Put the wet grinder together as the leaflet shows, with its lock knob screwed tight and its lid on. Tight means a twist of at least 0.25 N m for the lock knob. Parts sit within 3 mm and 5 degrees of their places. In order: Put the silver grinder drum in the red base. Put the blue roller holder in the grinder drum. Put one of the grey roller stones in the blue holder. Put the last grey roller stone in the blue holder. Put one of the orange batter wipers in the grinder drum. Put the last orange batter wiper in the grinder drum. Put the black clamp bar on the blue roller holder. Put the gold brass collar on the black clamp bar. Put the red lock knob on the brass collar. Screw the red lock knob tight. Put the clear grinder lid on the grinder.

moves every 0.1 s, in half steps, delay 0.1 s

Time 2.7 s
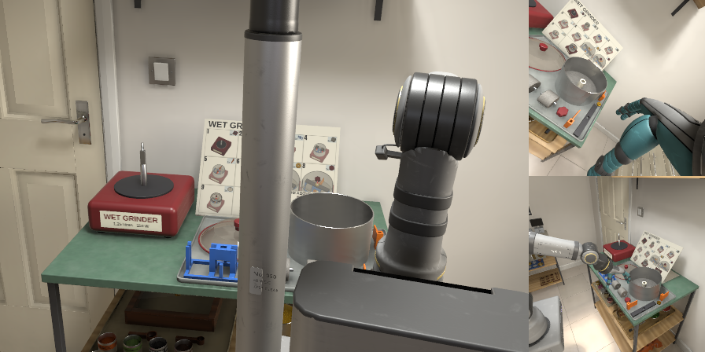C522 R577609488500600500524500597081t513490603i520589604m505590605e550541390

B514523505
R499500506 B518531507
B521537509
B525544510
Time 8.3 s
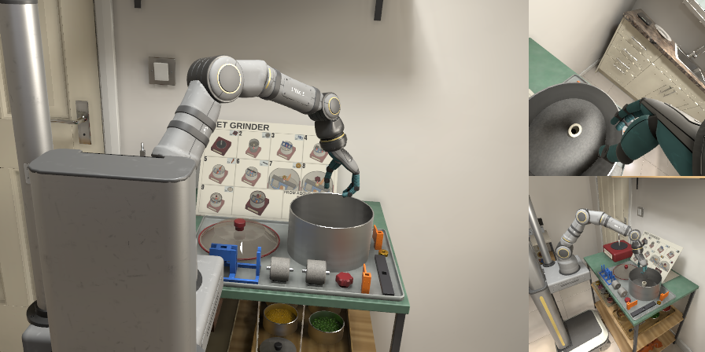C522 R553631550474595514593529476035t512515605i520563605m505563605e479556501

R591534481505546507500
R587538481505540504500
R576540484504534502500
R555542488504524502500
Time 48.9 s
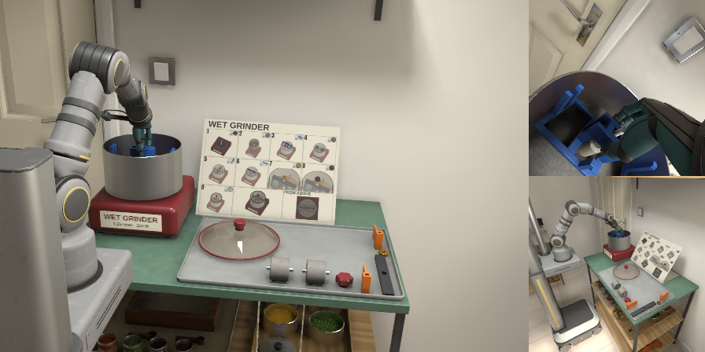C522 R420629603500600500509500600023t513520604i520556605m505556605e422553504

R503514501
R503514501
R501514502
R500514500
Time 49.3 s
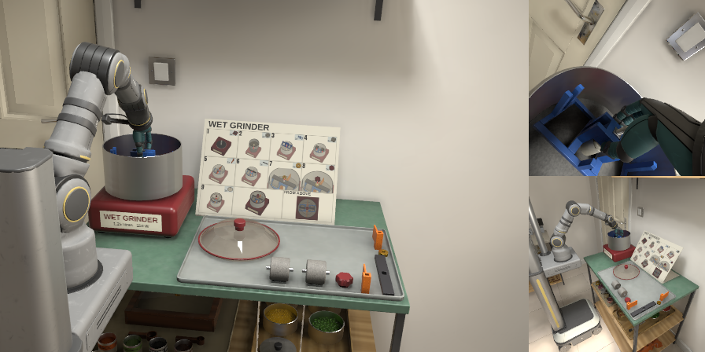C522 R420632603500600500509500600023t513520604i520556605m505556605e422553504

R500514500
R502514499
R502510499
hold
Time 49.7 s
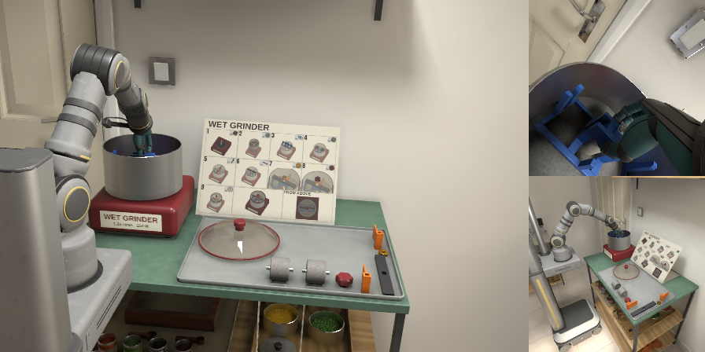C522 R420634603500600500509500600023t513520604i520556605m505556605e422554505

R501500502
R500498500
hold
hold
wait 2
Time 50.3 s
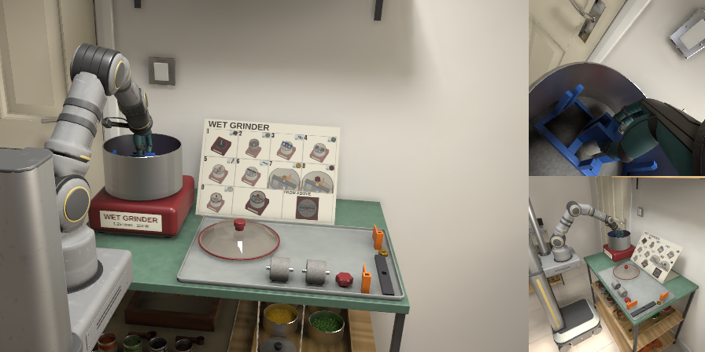C522 R420634603500600500509500600023t513520604i520556605m505556605e422554505

Rt502518495i498490497m500492497
R502500499t501508498i499496499m500496499
Rt500499500i501500500m500501500
Rt500499500i501501500
Rt500499500i500502500m500502500
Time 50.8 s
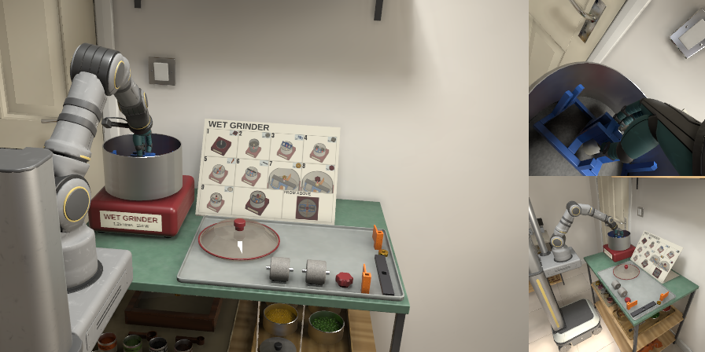C522 R420634603500600500509500600025t513519605i521557606m505557605e422554505

Rt500498500i500502500m500502500
Rt500496500i500504500m500504500
Rt500492500i500509500m500509500
Rt500488500i500514500m500514500
Rt500485500i499516500m500516500
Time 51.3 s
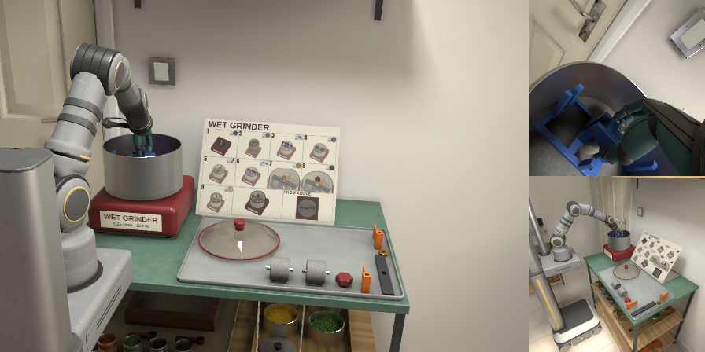C522 R420634603500600500509500600039t513513605i521564606m505564606e422554505

Rt500489500
Rt500494500
hold
hold
hold
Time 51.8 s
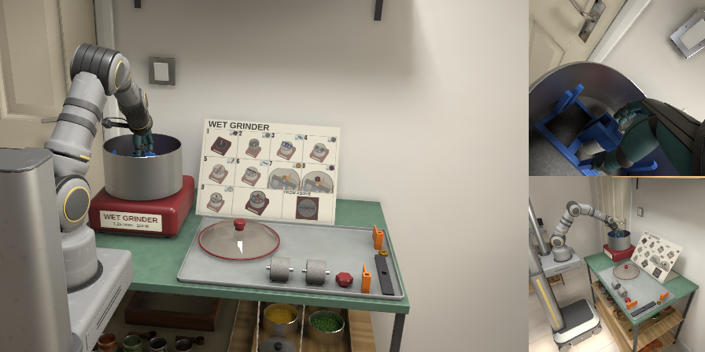C522 R420634603500600500509500600065t513500605i520578606m505578605e422554505

hold
R501498502
R501494502
R500488500
R502472499
R503452498
R519440485
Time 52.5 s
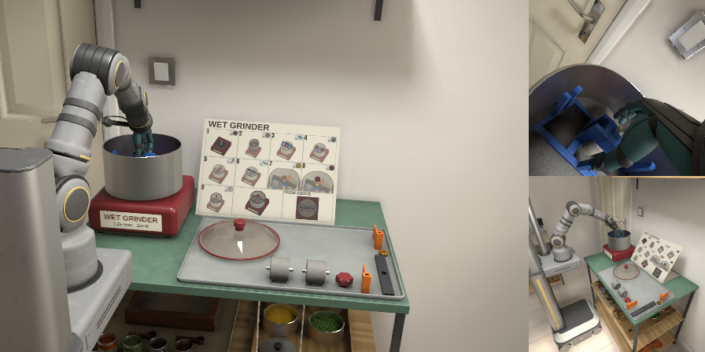C522 R420633603500600500509500600065t513500605i520578606m505578605e422554505

R542434469
R567438446
R590444430
R604456418
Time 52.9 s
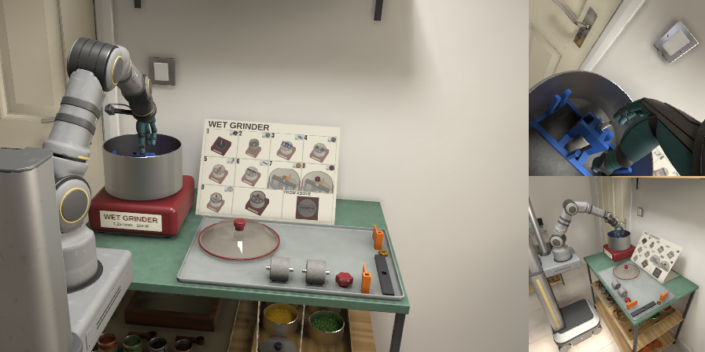C522 R425623599500600500509500600065t513500605i520578606m505578605e423550498

R612468413
R613490410
R614510409
R612532413
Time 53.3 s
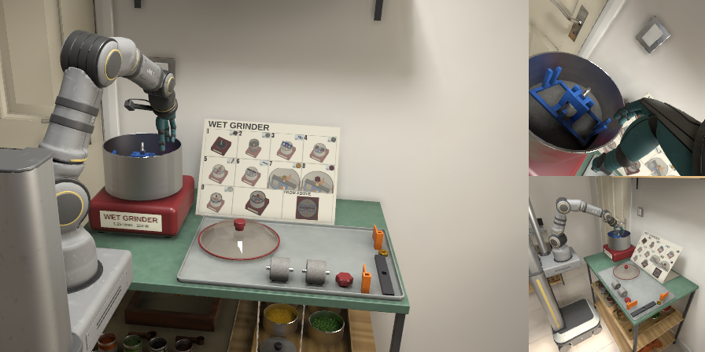C522 R441617585500600501509499600065t513500605i520578606m505578605e425546487

R610548414499500498500
R607558416
R606562417
R606564417
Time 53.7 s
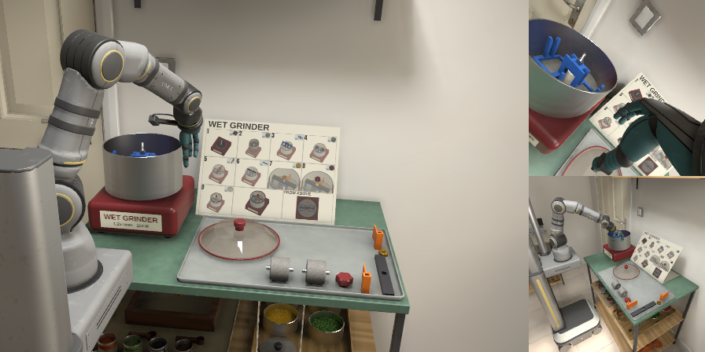C522 R459623571500600500509500600065t513500605i520578606m505578605e428545481

R606566417
R604566415
R603566417e573532461
R603564417
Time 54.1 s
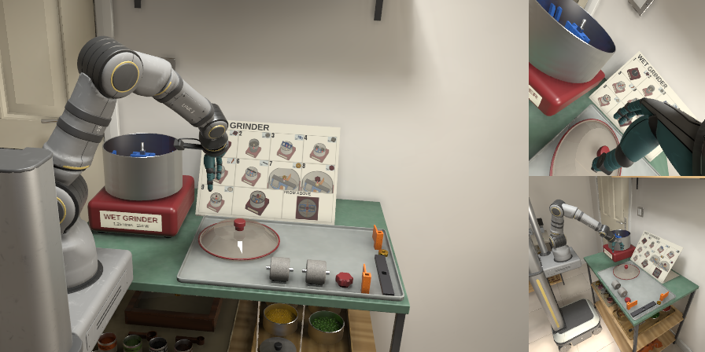C522 R475634558500600500509500600065t513500605i520578606m505578605e437548476

R604564418
R606564417
R604566418
R602564419
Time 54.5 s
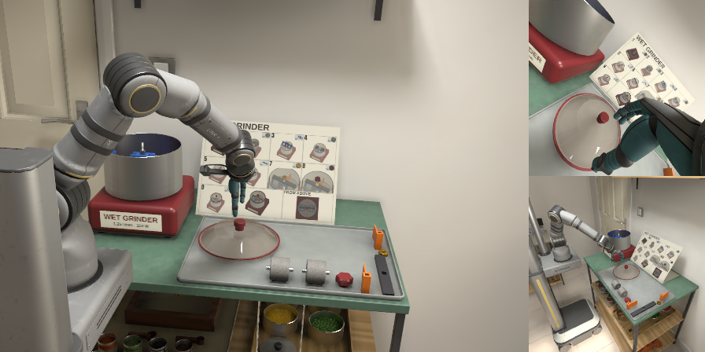C522 R492644545500600500509500600065t513500605i520578606m505578605e449554470

R601564420
R591558427
R581552434
R564540448
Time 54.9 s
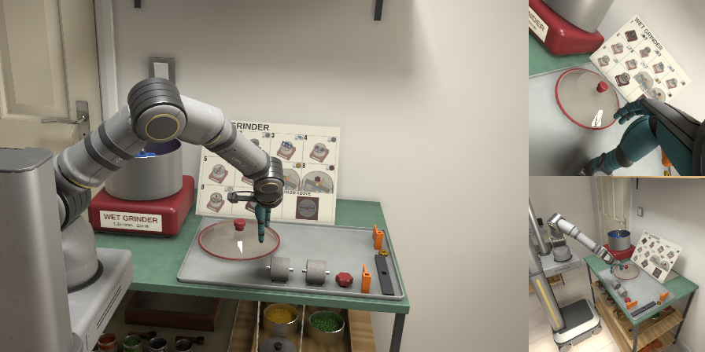C522 R508654532500600500509500600065t513500605i520578606m505578605e459564464

R549532459
R532520476
R517512486
hold
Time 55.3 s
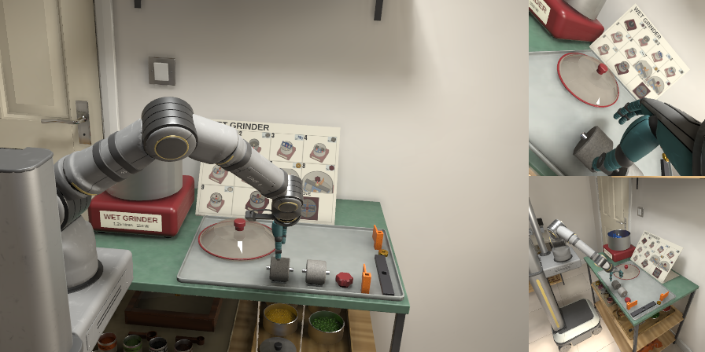C522 R517660525500600500509500600065t513500605i520578606m505578605e463570462

hold
hold
hold
R499498503
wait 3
R497512502
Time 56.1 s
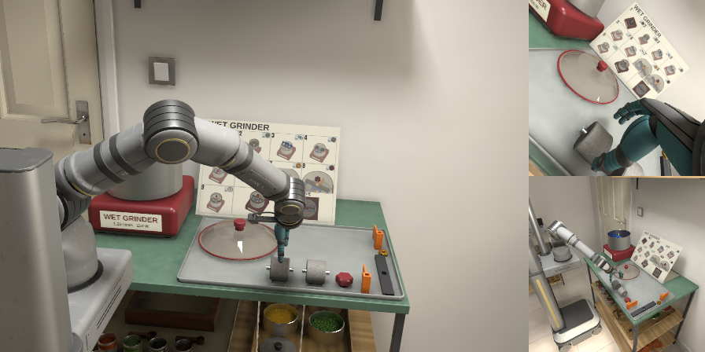C522 R518660524500600500509500600065t513500605i520578606m505578605e464571462

R496524505
R496540505
R498548504
R498548501
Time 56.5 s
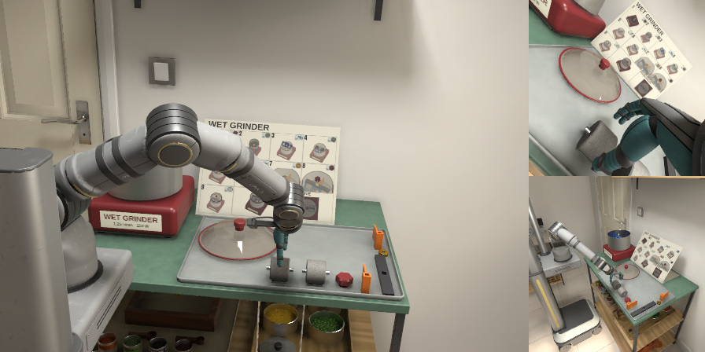C522 R517664525500600500509500600065t513500605i520578606m505578605e465572462

R500544500
R500534500
R500526500
hold
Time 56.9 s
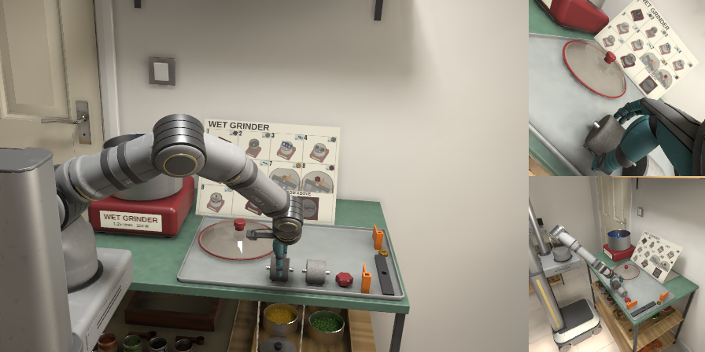C522 R517671524500600500509500600065t513500605i520578606m505578605e467577462

hold
R499502503
hold
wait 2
Rt500502500i500499500m500497500
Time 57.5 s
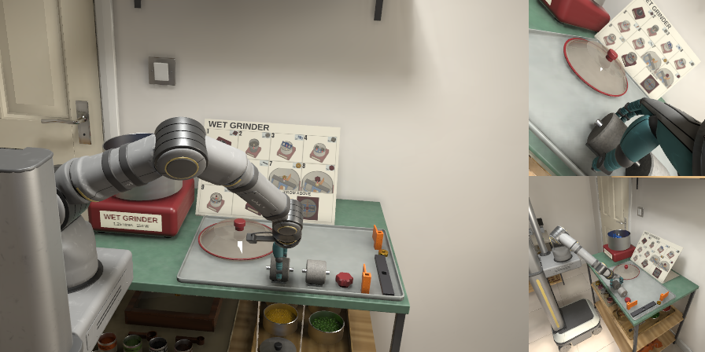C522 R517672525500600500509500600065t513500605i520578606m505578605e468578462

Rt500504500i500496500m500495500
hold
Rt500504500i500496500m500495500
Rt500504500i500496500m500495500
Rt500504500i500496500m500495500
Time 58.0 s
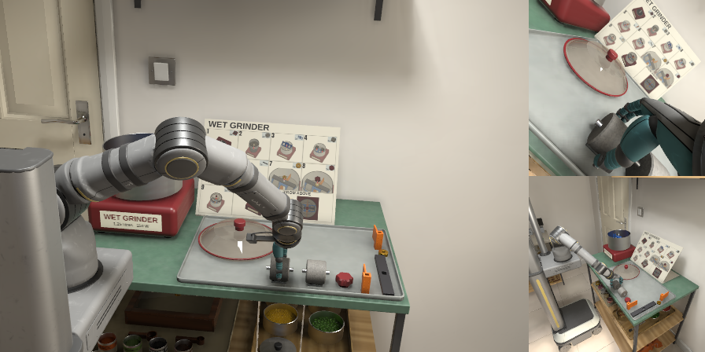C522 R517672525500600500509500600057t513504605i520574606m505573605e468578462

Rt500499500i500496500m501500500
Rt500499500i500501500m500499500
Rt500508500i500498500m500496499
Rt501518499i500493499m500491498
Rt501523497i499489499m500488497
hold
Rt501523497i499489499m500487498
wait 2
R498486501
R497472502
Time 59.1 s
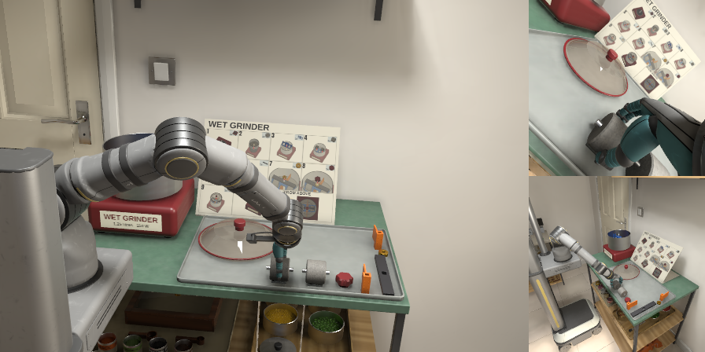C522 R517672525500600500509500600050t513507605i520570605m506570605e468578462

R488452511
R476440522
R457432540
R438430558
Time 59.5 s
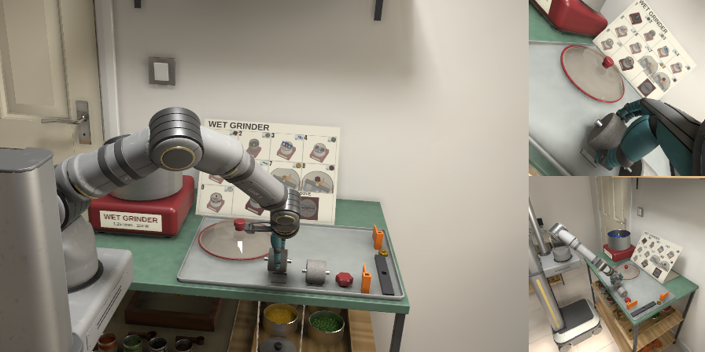C522 R515666526500600500509500600050t513507605i520570605m506570605e466574462

R423428571
R415426578
R412426580
R411426582
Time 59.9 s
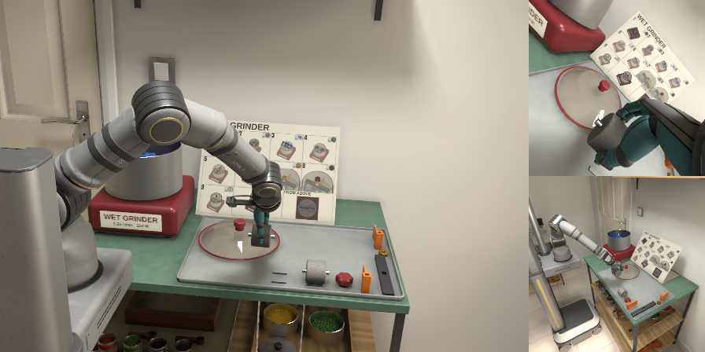C522 R504655537500600500509500600050t513507605i520570605m506570605e459564466

R409426583
R409424583
R409424583
R409424583
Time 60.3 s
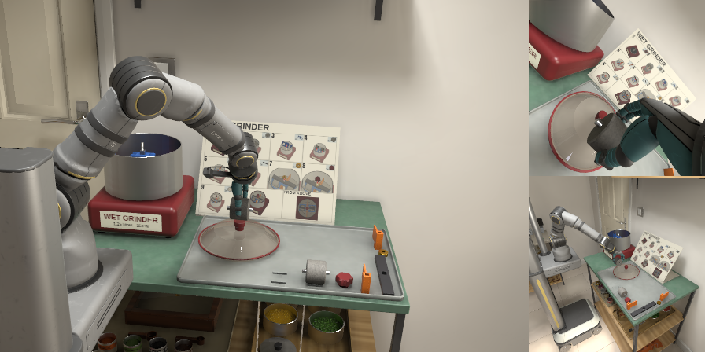C522 R490643550500600500509500600050t513507605i520570605m506570605e450555472

R411424582
R411424582
R409424580
R409424580
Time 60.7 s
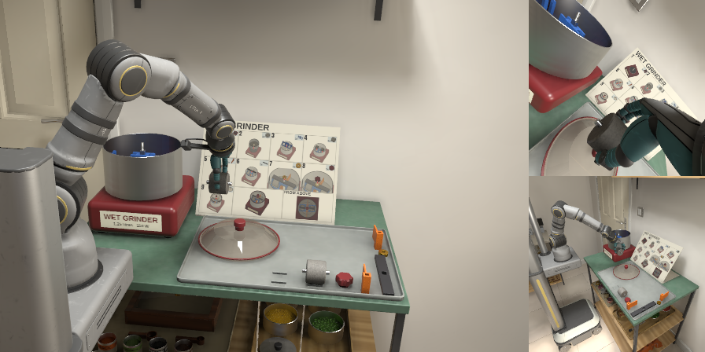C522 R476631563500600500509500600050t513507605i520570605m506570605e439549478

R411424582
R409426583
R407430584
R406436585500498500500
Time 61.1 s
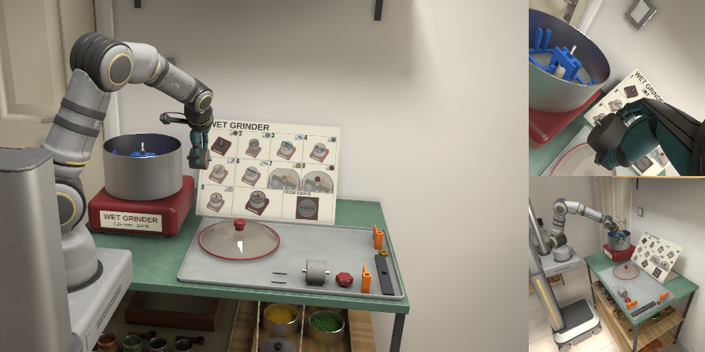C522 R461620576500600500509500600050t513507605i520570605m506570605e431546483

R403452589
R402470590
R403488589
R409502583
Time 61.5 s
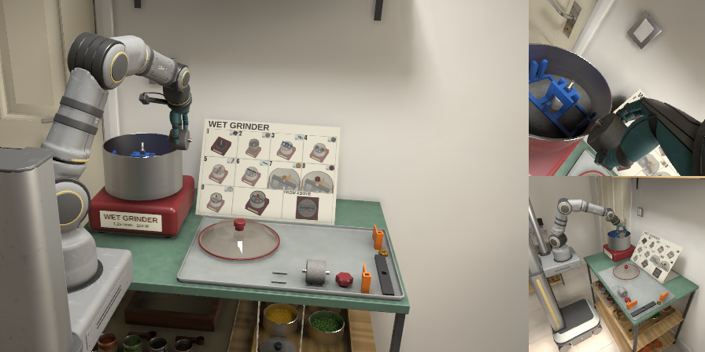C522 R446613590500600499508501600050t513507605i520570605m506570605e427547489

R426520566
R448536548
R471542528
R485538513
